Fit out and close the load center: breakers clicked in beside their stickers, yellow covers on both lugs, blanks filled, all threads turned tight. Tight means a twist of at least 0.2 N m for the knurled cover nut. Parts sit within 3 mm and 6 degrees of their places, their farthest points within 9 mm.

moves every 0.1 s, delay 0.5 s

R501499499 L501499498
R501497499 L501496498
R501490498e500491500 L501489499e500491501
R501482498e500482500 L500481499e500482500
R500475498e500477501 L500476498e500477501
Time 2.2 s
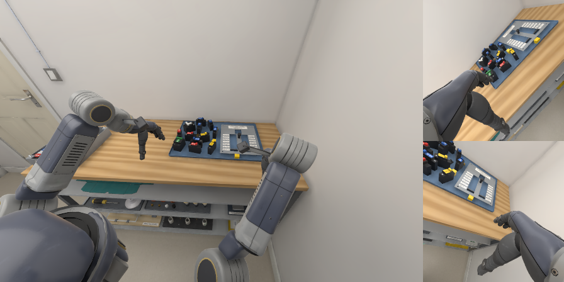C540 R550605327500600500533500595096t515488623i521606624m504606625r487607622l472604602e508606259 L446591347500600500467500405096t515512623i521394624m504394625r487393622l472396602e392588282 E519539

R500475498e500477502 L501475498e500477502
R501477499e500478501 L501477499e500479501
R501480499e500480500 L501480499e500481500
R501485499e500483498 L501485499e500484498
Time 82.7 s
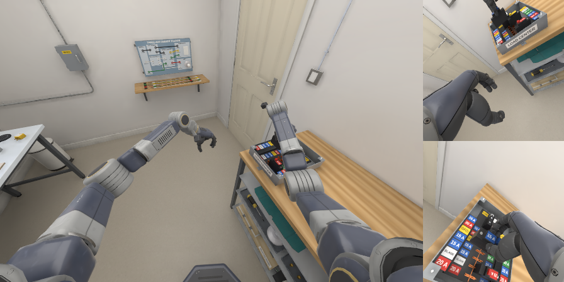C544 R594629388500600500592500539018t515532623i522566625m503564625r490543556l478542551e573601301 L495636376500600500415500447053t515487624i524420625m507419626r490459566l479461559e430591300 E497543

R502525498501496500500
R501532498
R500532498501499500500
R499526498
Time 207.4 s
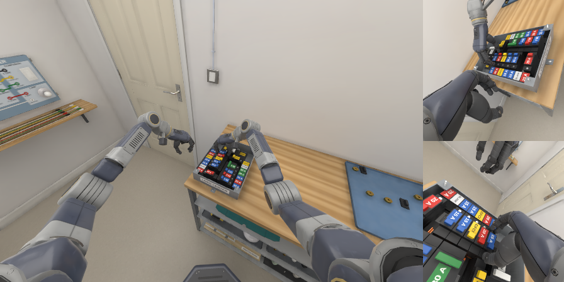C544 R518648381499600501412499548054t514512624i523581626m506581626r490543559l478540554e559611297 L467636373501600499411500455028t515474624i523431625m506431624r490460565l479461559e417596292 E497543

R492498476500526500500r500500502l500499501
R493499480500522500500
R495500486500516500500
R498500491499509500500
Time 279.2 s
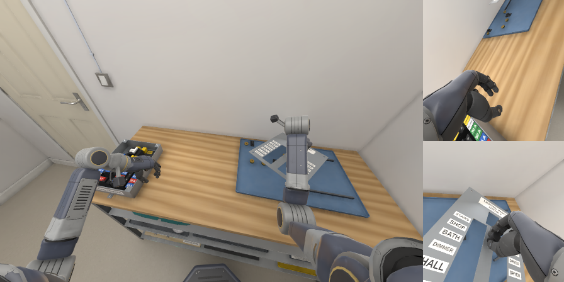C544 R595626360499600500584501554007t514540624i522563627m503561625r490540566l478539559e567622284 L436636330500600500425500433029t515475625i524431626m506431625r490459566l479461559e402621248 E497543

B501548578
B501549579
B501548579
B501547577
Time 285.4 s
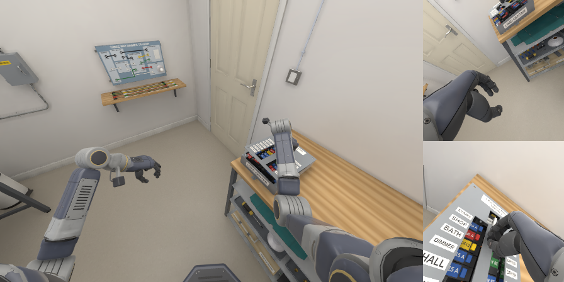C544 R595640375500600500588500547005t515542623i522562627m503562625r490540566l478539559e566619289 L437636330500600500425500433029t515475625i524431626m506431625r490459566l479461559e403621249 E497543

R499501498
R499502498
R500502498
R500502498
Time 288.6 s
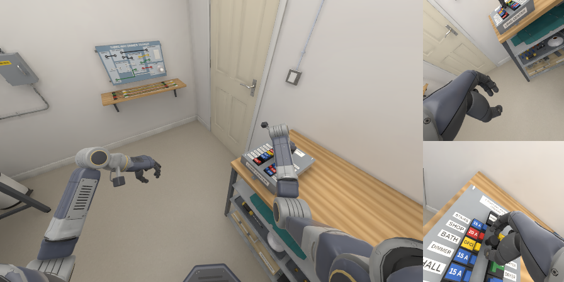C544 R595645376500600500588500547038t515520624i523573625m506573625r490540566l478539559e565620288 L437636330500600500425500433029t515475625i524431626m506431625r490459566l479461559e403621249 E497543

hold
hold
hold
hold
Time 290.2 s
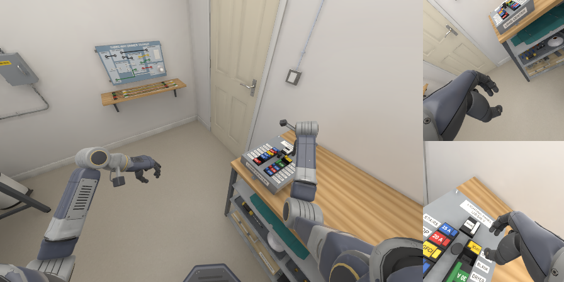C544 R618636369500600500578500563036t515521624i523573625m506573625r490540566l478539559e576620285 L437636330500600500425500433029t515475625i524431626m506431625r490459566l479461559e403621249 E497543

R524498491501494499500
R511499495500497500500
R503499498500499500500
R499499499
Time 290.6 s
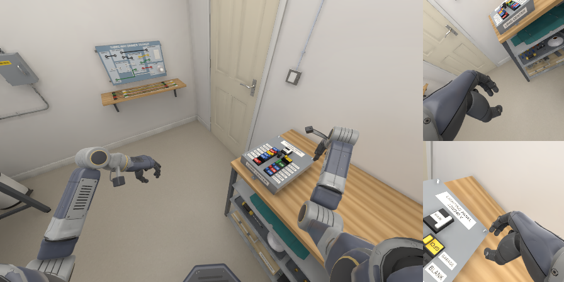C544 R639636361500600500565501576036t515521624i523573625m506573625r490540566l478539559e587617281 L437636331500600500425500433029t515475625i524431626m506431625r490459566l479461559e403621249 E497543

hold
hold
hold
hold
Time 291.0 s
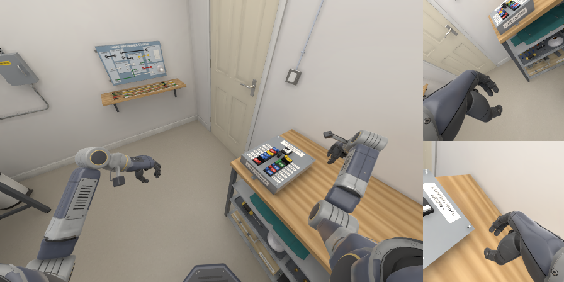C544 R648636358500600500559500581036t515521624i523573625m506573625r490540566l478539559e590615281 L437636331500600500425500433029t515475625i524431626m506431625r490459566l479461559e403621249 E497543

R499499499
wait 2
Rt500499500i500502500
Rt500492502i499510502m500491495
Rt500480502i496522502m499475477
Rt500472500i493528499m500474462
Rt501475497i494522496m501481458
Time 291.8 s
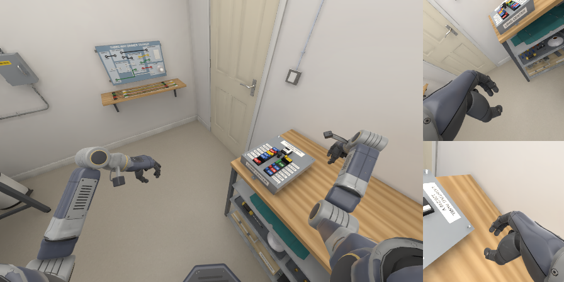C544 R648636358500600500559500581036t515521624i523573625m506573625r490540566l478539559e590615281 L437636331500600500425500433029t515475625i524431626m506431625r490459566l479461559e403621249 E497543

Ri495512497m501493474
Rm500499487
Rt500497499i499503499m500500495
hold
Rt500507501i500493502m500500498
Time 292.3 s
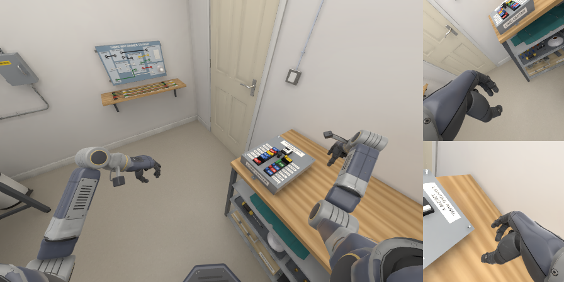C544 R648636358500600500559500581058t515499626i519598626m505546596r490540566l478539559e590615281 L437636331500600500425500433029t515475625i524431626m506431625r490459566l479461559e403621249 E497543

Rt500516502i500488502m500500499
R499498499t500516501i500489501
Rt500513500i500488500
Rt500511500i500489500
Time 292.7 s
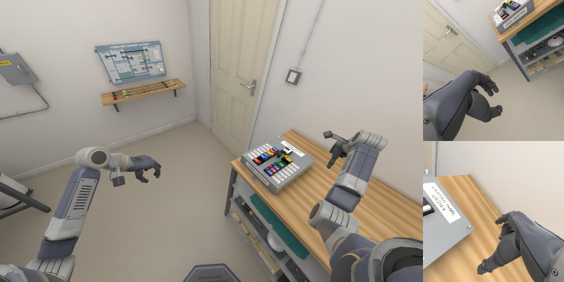C544 R648636358500600500559500581072t515488623i515606624m506543576r490540566l478539559e590615281 L437636331500600500425500433029t515475625i524431626m506431625r490459566l479461559e403621249 E497543

Rt500514500i500488500
Rt500515500i500488500
Ri500488500
Rt500503500i500495500 B499498498
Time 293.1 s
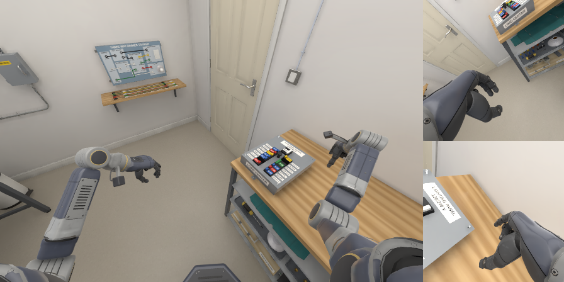C544 R648635358500600500559500581051t516503625i515594625m506543574r490540566l478539559e590615281 L437636331500600500425500433029t515475625i524431626m506431625r490459566l479461559e403621249 E497543

Rt501521494i502476494m500500498r500501498l501500498 B496490492
Rt500501500i500497500m500501500r500501500l501500500 B492479484
Rt501520494i502478494m500500499r500501499l500500499 B487467475
Rt499490502i499509502m500500501r500500501l500499501 B483458467
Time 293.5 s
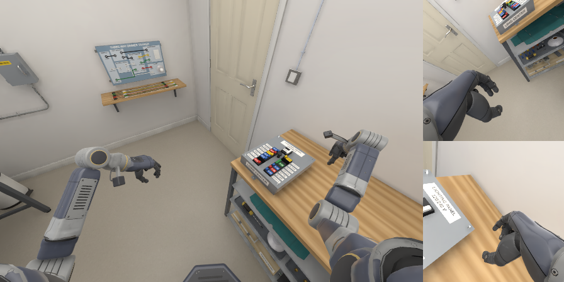C544 R648635358500600500559500581028t515518625i515579625m506543574r490540566l478539559e590615281 L437636331500600500425500433029t515475625i524431626m506431625r490459566l479461559e403621249 E497543

B480450460
B477445456
B475441454
B475441454
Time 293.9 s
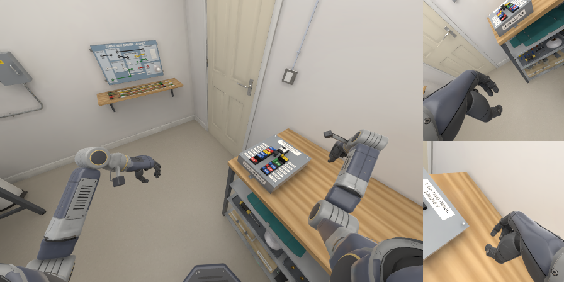C544 R649634358501600500559500581009t516530623i516565624m506544573r490540565l479540559e596615279 L438636330501600500425500433029t515475625i524431626m506431625r490459566l479461559e408621249 E497543

B476443455
B478448457
B481454462
B484461469
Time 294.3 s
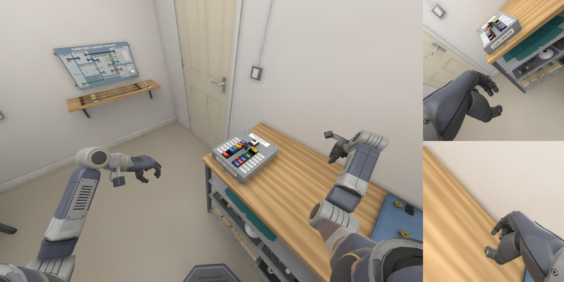C544 R648635358500600500559500581019t515523624i516571625m506543574r490540566l479539559e594615278 L437636330500600500425500433029t515475625i524431626m506431625r490459566l479461559e407621249 E497543

B488471478
B493482486
hold
hold
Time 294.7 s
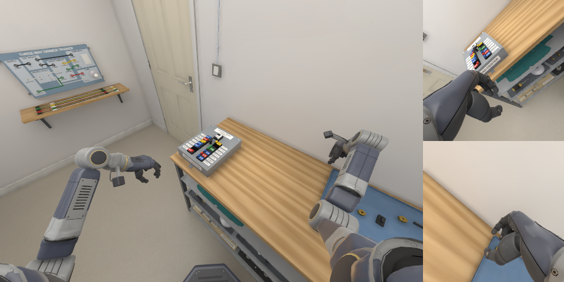C544 R648636358499600500559500581021t515521624i516571625m506543574r490540566l479539559e592615279 L436635331499600500425500433029t515475625i524431626m506431625r490459566l479461559e405621250 E497543

hold
hold
hold
hold
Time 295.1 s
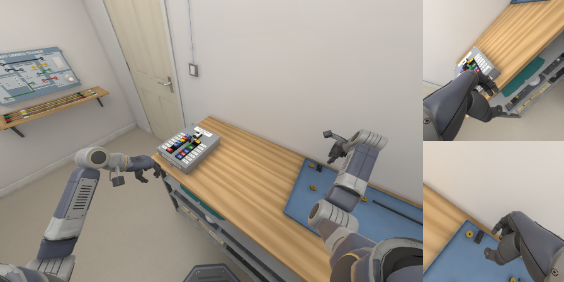C544 R647636359499600500559500581021t515521624i516571625m506543574r490540566l479539559e588615282 L435635331499600500425500433029t515475625i524431626m506431625r490459566l479461559e401621250 E497543

hold
hold
hold
hold
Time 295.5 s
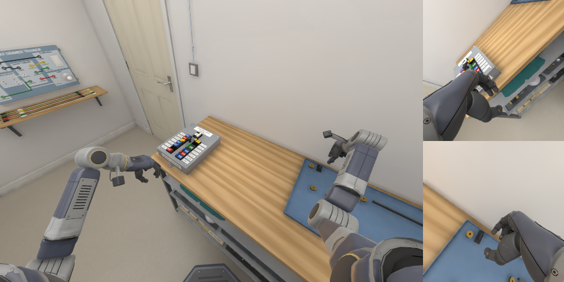C544 R648635358500600500559500581021t515521624i516571625m506543574r490540566l479539559e591615281 L437636331500600500425500433029t515475625i524431626m506431625r490459566l479461559e404621249 E497543

R504508504
R509520509
R513531515
R515537518
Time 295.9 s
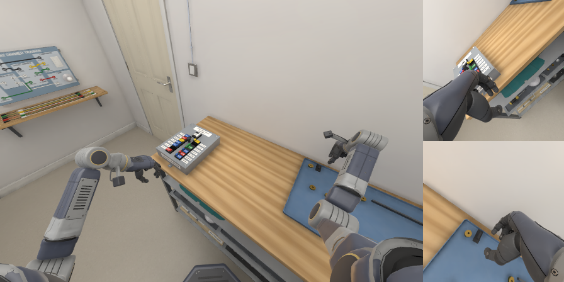C544 R648635358500600500559500581021t515521624i516571625m506543574r490540566l479539559e590615281 L437636331500600500425500433029t515475625i524431626m506431625r490459566l479461559e403621249 E497543

R511541513
R506540506
R502532502
R500521500
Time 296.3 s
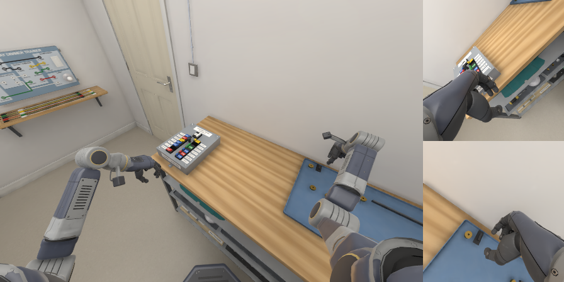C544 R651641362500600500559500581021t515521624i516571625m506543574r490540566l479539559e591613283 L437636331500600500425500433029t515475625i524431626m506431625r490459566l479461559e403621249 E497543

R499510499
hold
hold
R499499499500499500500
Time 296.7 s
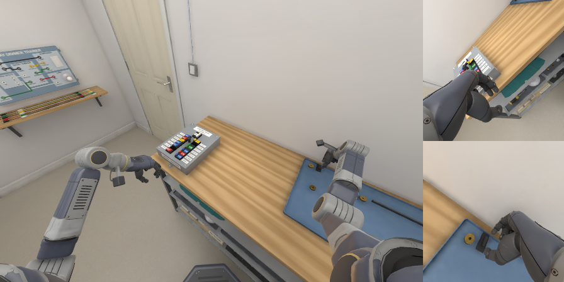C544 R655659366499600499559501581021t515521624i515571625m506543574r490540566l479539559e592611284 L437636331500600500425500433029t515475625i524431626m506431625r490459566l479461559e403621249 E497543

hold
hold
hold
hold
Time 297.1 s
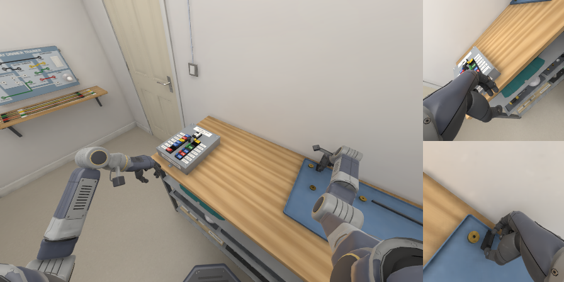C544 R655663367500600500559500581021t515521624i516571625m506543574r490540566l479539559e592611284 L437636331500600500425500433029t515475625i524431626m506431625r490459566l479461559e403621249 E497543

Rt500505500i499497500
hold
Ri500497500
Rt500504500i500496500
hold
Rt500503500i500496500
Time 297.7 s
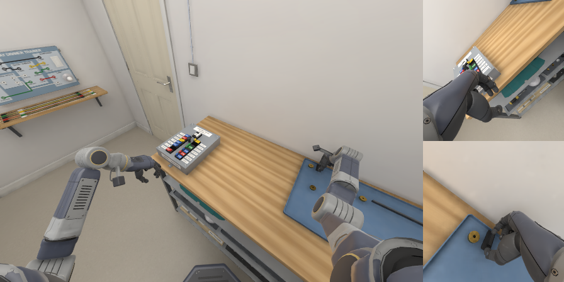C544 R655663367500600500558500582020t515522624i515571625m506543574r490540566l479539559e592611284 L437636331500600500425500433029t515475625i524431626m506431625r490459566l479461559e403621249 E497543

hold
Rt501510497i502489497m500500498r500500497l500501498
Rt502518494i503483494m500500497l501500497
Rt502519494i503482494m500500497r500500497l501501497
Rt501519494i502482494m500500497r500500497l501501498
Rm500500497r500500497l501500498
Rt502519495m500500497l500500498
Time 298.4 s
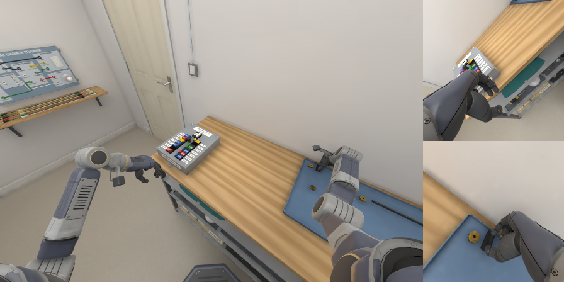C544 R655663367500600500558500582013t515527624i515567626m506543574r490540566l479539559e592611284 L437636331500600500425500433029t515475625i524431626m506431625r490459566l479461559e403621249 E497543

Rm500500497r500500497l500500498
R500494499
R500485499t502519494m500500497r500501497l500501498
R497478495500503500500
